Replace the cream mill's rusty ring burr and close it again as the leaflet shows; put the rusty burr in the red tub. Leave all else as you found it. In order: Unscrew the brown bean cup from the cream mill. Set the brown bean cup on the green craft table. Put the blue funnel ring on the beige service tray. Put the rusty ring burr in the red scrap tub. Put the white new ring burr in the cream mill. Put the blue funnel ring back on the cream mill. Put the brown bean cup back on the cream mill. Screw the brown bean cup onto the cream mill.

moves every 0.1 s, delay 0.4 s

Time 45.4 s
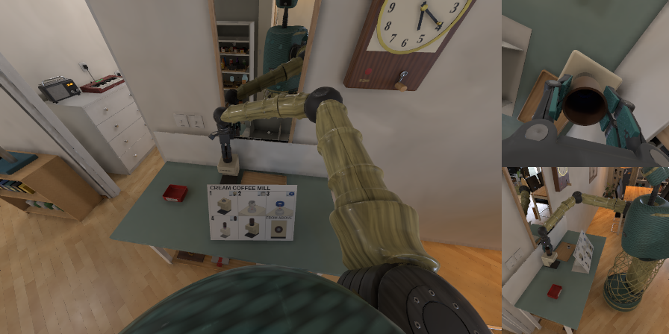C545 R461663441500600500476500597056e557565380 E479544

R500500501500450500500
R500500501500450500500
R500500501500450500500
R500500502500450500500
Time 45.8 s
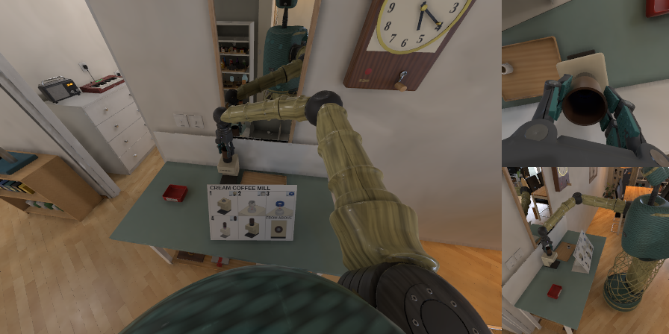C545 R461663440500600500414500550056e558568380 E479544

R499500502501451500500
R499500501501460500500
R499500502501473500510
R499500501501485500500
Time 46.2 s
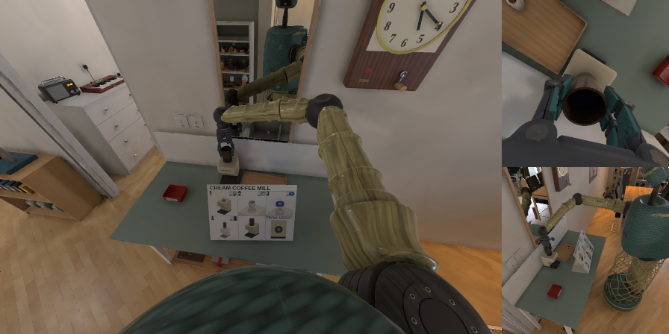C545 R461663440500600499405500468056e560571380 E479544

hold
hold
R499500500500501500500
R500500500500516500500
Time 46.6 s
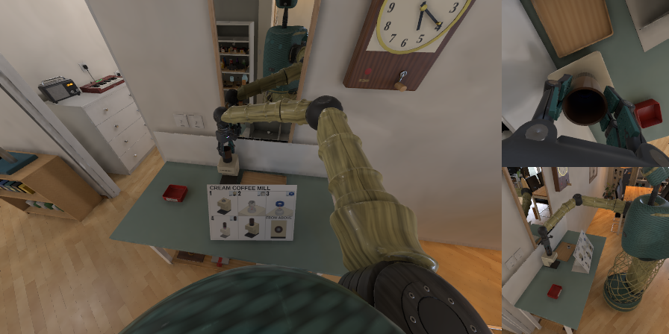C545 R461663441500600500427500432061e560572380 E479544

R499500499500537500500e493482499
R499499499500548500500e485467498
R500497500500551500500
R500498500500552500500e493484498
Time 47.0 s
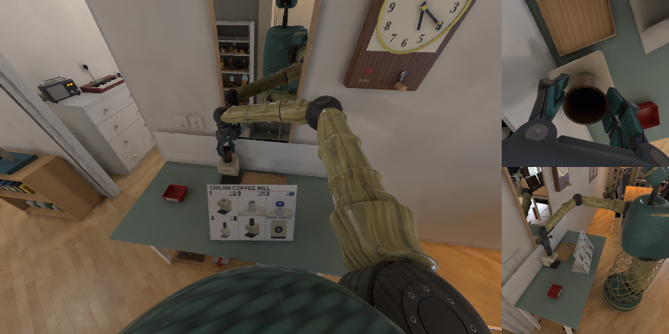C545 R461663441500600500426500432066e560572380 E479544

R501500500500552500500
R500500501500552500500
R500500500500552500500
R499499499500552500500
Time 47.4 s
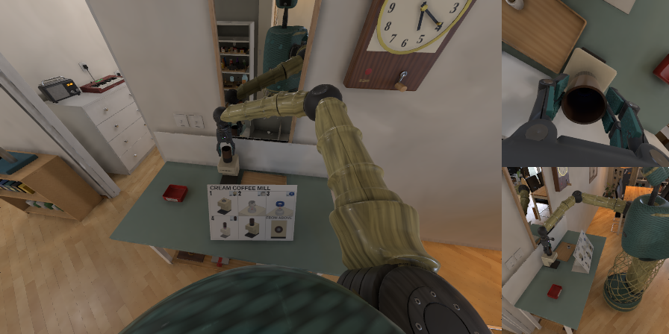C545 R461663441500600500400500497066e556563380 E479544

R499498499500552501500
R500499500500552501500
R501500500500551500500e491488498
R500500499500551500500
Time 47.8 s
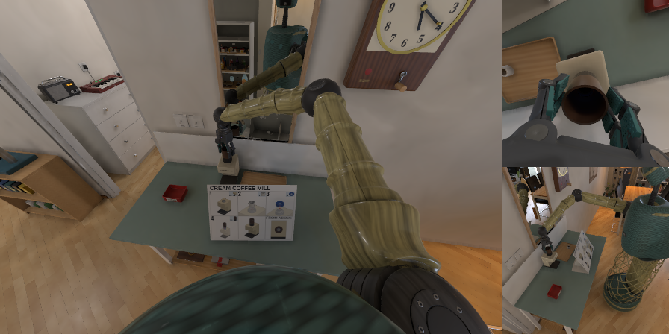C545 R461664441500600500428500569066e553559379 E479544

R499498499500552500500
R499499499500552500500
R500499500500553500500e488487497
R500499500500554500500
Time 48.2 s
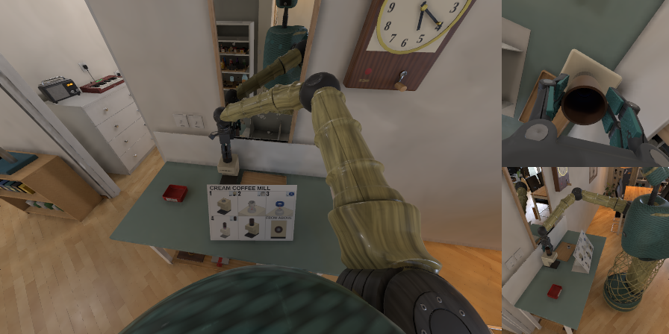C545 R461663441500600500498500600066e550554378 E479544

R499499500500554500500
R500499500500550500500
R500499500500531500500
R500500499500511500500
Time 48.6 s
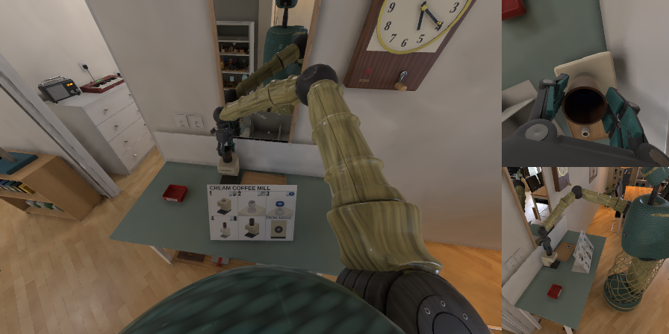C545 R461663441500600500577500564066e545547376 E479544

hold
R500500500500500500479
hold
hold
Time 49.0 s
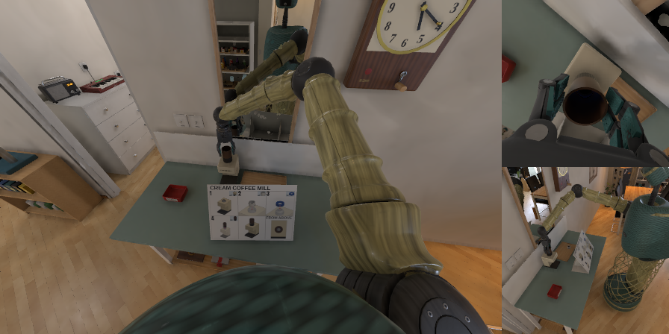C545 R461663441500600500598500520066e542544376 E479544

hold
R499499499500496500500e498498499
R499499499500476500500e504503501
R499499499500456500500
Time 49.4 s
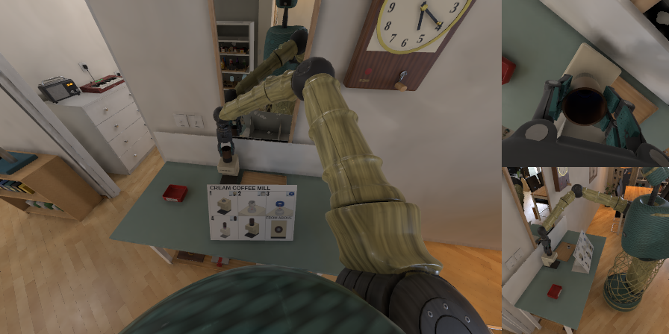C545 R461663441500600500598500520056e542544376 E479544

R500499499500447500500
R500500499500446500500
R500500499500447500500
R500500499500448500500e509510502
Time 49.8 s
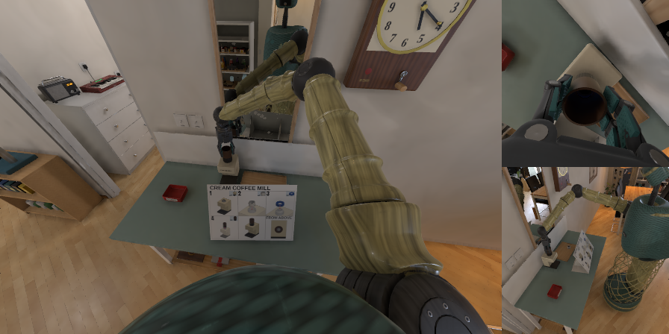C545 R461663441500600500590500543055e543545376 E479544

R500500500500448500500
R501500500500448500500
R501500500500448500500
R501500501500449500500
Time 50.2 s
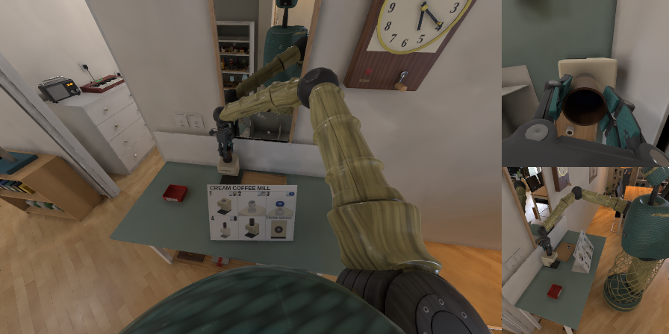C545 R461663441500600500531500595055e548551377 E479544

R501500501500449500500
R501500501501448500500
R501500502501448500500
R501499502500448500500
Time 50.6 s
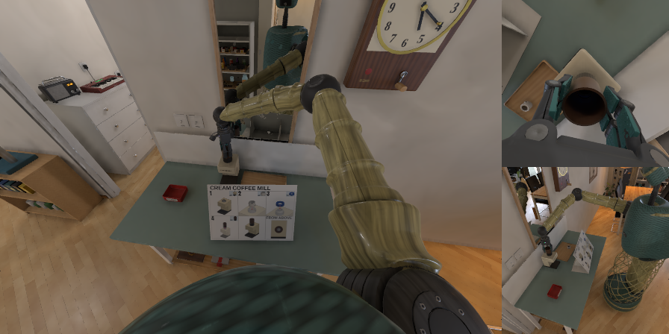C545 R461663440500600500455500589055e552556379 E479544

R500499502501448500500e503506501
R500499502501448500500
R500498501501448500500
R499498501501449500500e513526502
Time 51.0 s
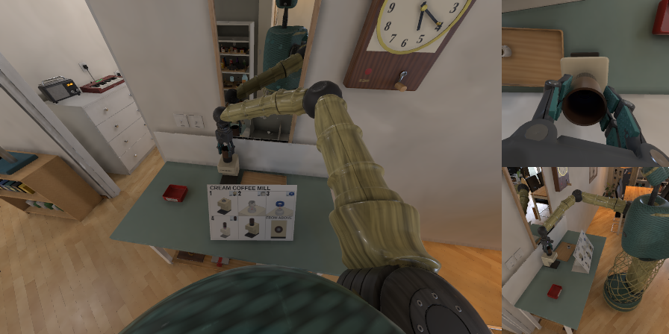C545 R461663440500600499405500531055e555560379 E479544

R499498501500457500500e513531502
R500501501500477500500
R499500500500493500500
R499499499
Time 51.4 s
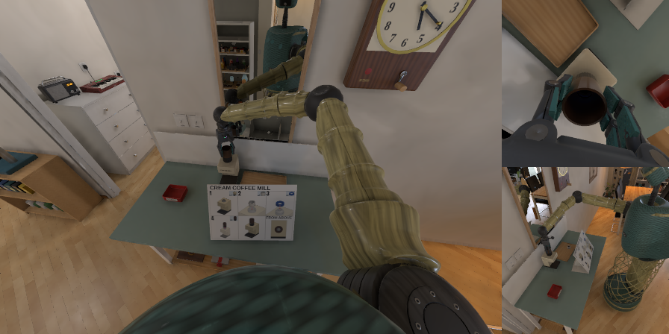C545 R461662440500600500411500454055e557564380 E479544

hold
hold
hold
hold
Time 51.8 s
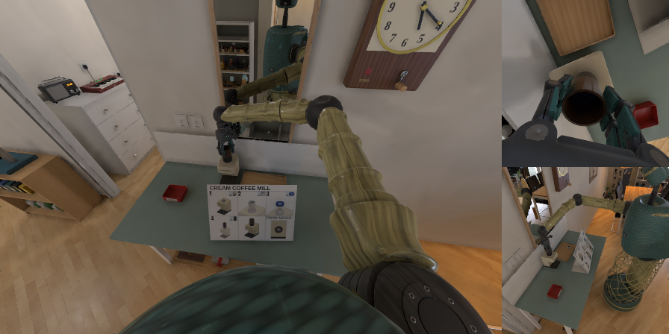C545 R461662441500600499429500430055e560572380 E479544

R500499499
hold
hold
R500481500
R497464499500501500500
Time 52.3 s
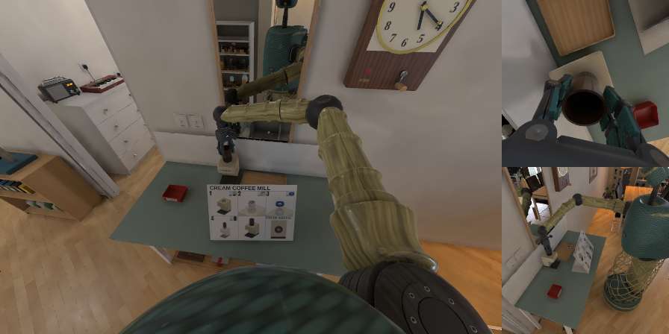C545 R461662441500600500429500430055e560571380 E479544

R482466497500508500500
R465482495500514500500
R456495495500517499500
R458502495500518500500
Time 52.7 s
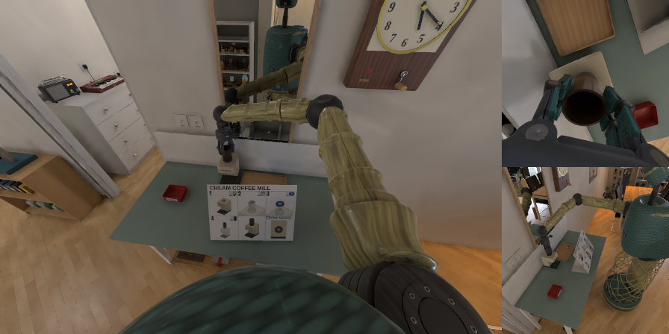C545 R461659440500600500429500430055e561570380 E479544

R464509494501518500500
R470516495501518500500
R472524496501518501500
R474530496500518501500
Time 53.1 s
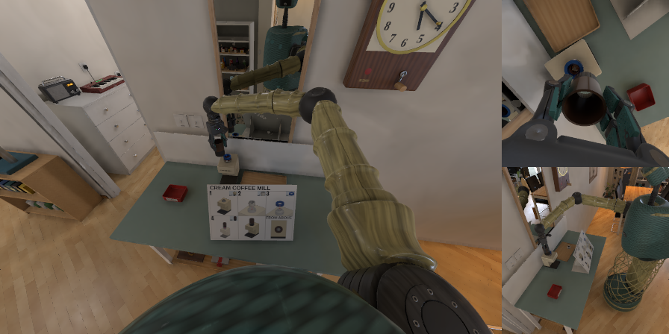C545 R449650439500600500417500444055e551565380 E479544

R477534496500518500500
R478535496501519500500
R479537495501519500500
R480539496501518501500
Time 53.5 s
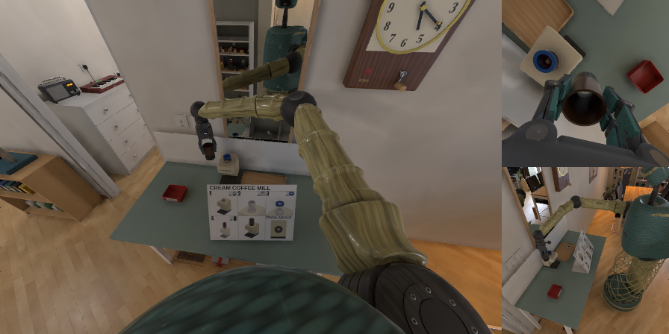C545 R435657437500600500405500468055e536569380 E479544

R481540496500518501500
R482540496500518500500
R483541497501516500500
R485542497501514500500
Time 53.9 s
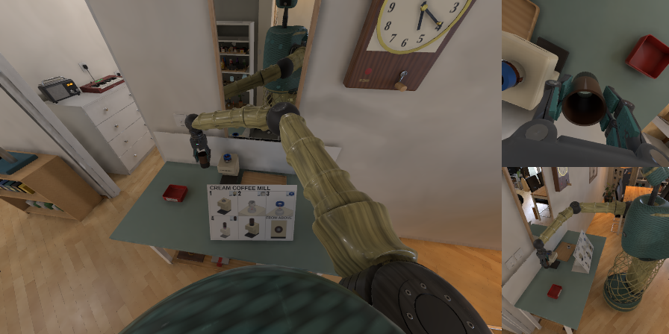C545 R425672435501600500400501497055e525578379 E479544

R490538498501509500500
R495532499501504501500
R499523500
R501516499
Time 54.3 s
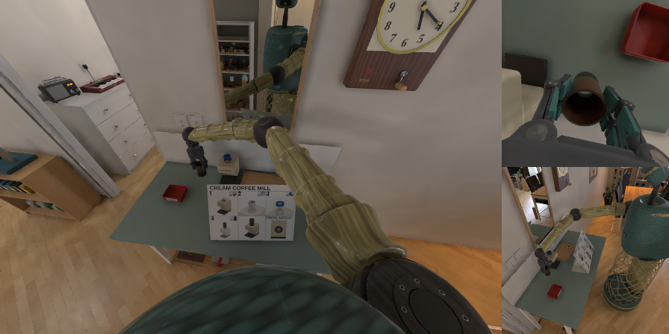C545 R417690434500600499403501523055e513590376 E479544

R501507500
hold
hold
R500500500
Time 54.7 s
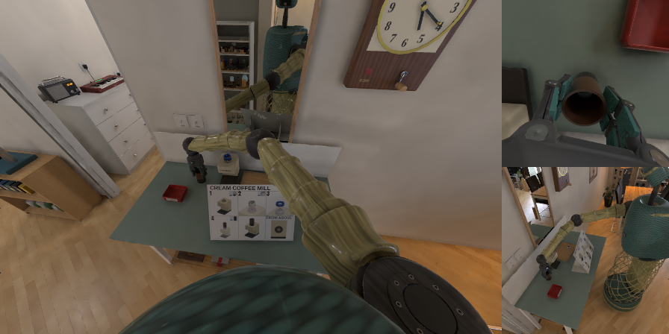C545 R414705433500600500405500531055e507600373 E479544

hold
hold
hold
R500499500
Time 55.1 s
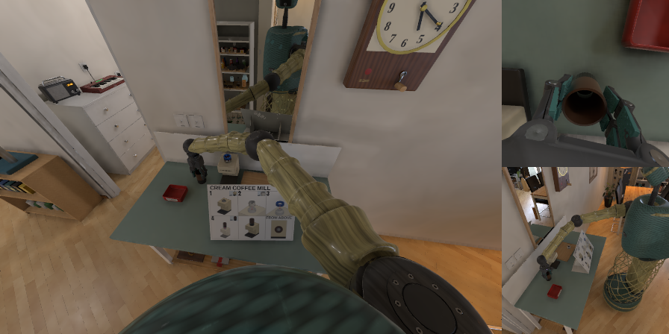C545 R414706433500600500405500531055e507601373 E479544

hold
hold
hold
R500500499500500500518
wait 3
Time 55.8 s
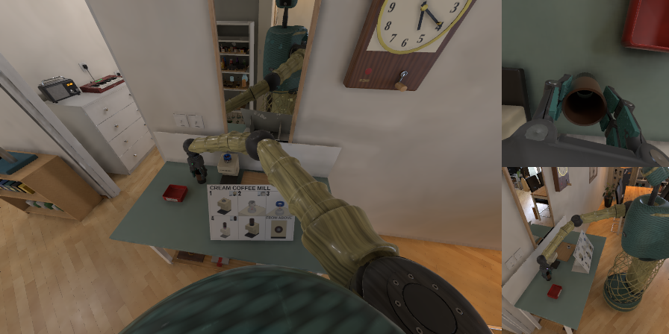C545 R414705433500600500405500531055e507600373 E479544

R500496500
R501481501500502500500
R504466501501507501500
R511457502504517503500
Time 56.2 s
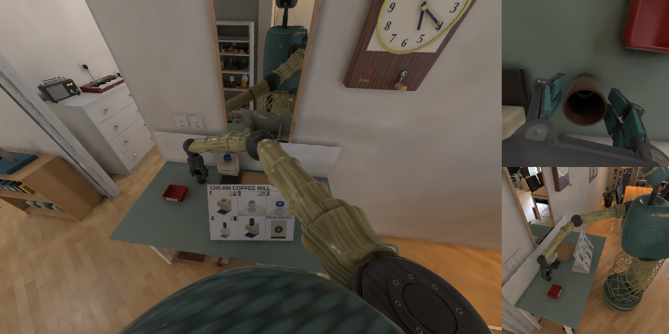C545 R414705433500600500405500531074e507600373 E479544

R519458502505526505500
R523464503505532508500
R524472504505535509500
R524477504505536510500
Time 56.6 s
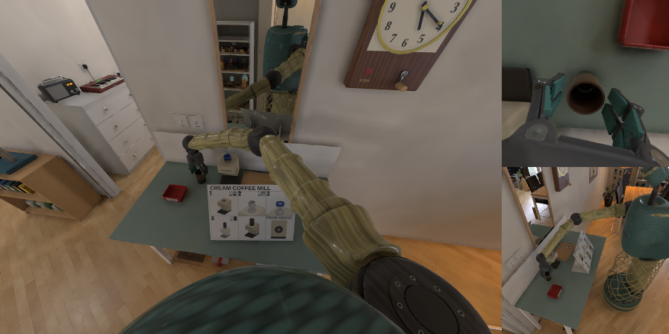C545 R415698433499600501407499536074e511595375 E479544

R524478504504535512500
R526479504503535513500
R526479503502535514500
R526481503502534515500
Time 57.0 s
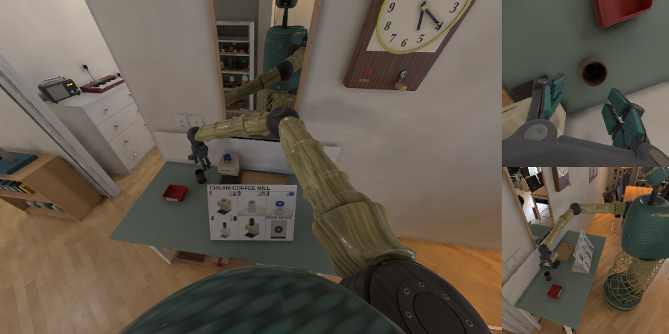C545 R424682435492599512433485572074e528579380 E479544

R527481504501534516500
R528482503500533516500
R528483503500532517500e541492495
R528484503499532519500e545499494
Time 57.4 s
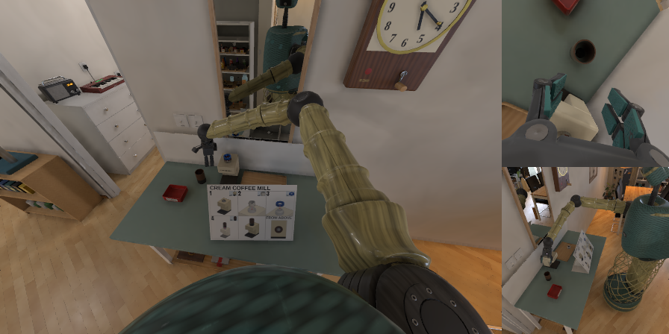C545 R435673437483595525483472595074e545567380 E479544

R529484503499532520500e546504493
R527485503498529520500
R524488502498525518500
R518491502499519514500
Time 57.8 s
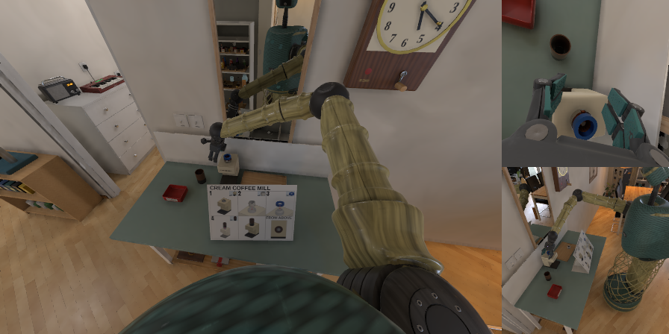C545 R448664439474589538543475587074e568561378 E479544

R511494501499512509500
R504497501499505504500
R501499500500501501500
hold
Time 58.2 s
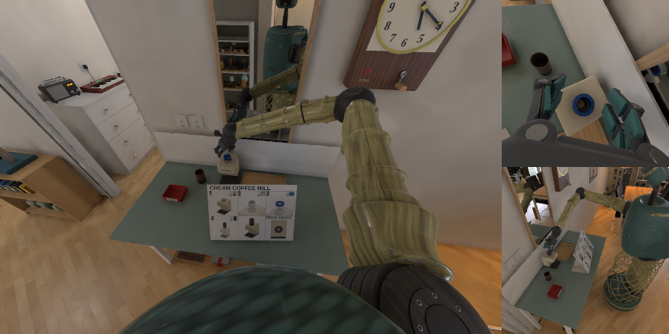C545 R458658440468582547576493564074e581564375 E479544

hold
R496509503500500500494
R493518507
R493521507
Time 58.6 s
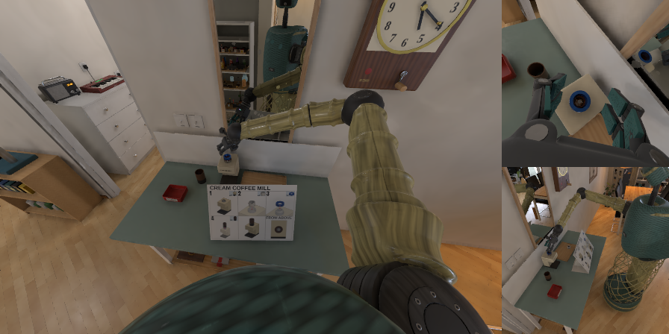C545 R462657440467580550583500555074e586566374 E479544

R496517504
R499512501
R500508499
R499504499
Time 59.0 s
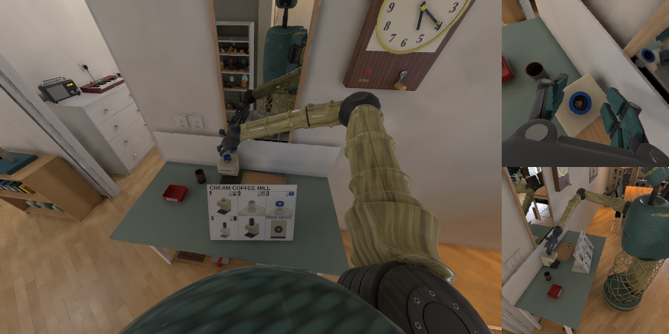C545 R460661442467580550583500555067e584568375 E479544

hold
hold
R500499499500500500468
hold
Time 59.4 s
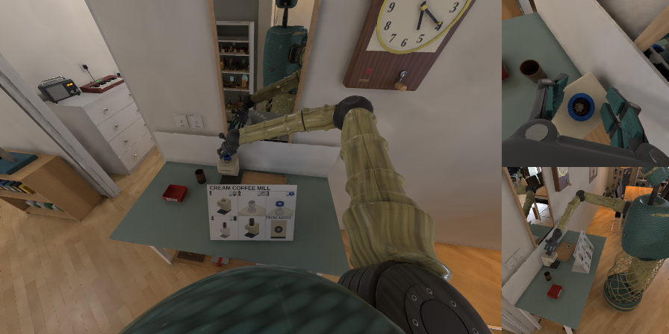C545 R459667443467580550583500555068e581571376 E479544

hold
hold
R499499500
R499493500
